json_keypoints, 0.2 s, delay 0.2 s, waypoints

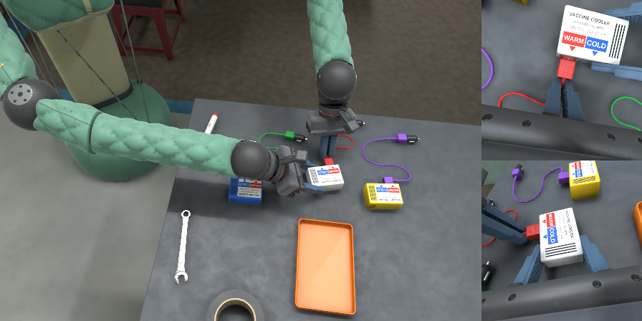R 1021 330 25, 32 75 -58, 92 -40 0, 55. L 973 402 19, 32 -15 -94, -42 -91 0, 5. Camera 1314 -66 831, -46 28 -85, 51 86 0
{"right": {"points": [982.5, 240.1, 94.0, 986.7, 344.9, 24.8, 1055.2, 315.3, 24.4]}, "left": {"points": [935.1, 420.2, 131.0, 968.0, 390.6, 18.7, 978.7, 413.5, 18.6]}}

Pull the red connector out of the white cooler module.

{"right": {"points": [985.4, 237.4, 92.9, 997.7, 340.2, 24.1, 1056.2, 312.8, 24.0]}, "left": {"points": [924.2, 427.2, 129.4, 956.7, 401.0, 16.4, 965.2, 419.1, 16.4]}}
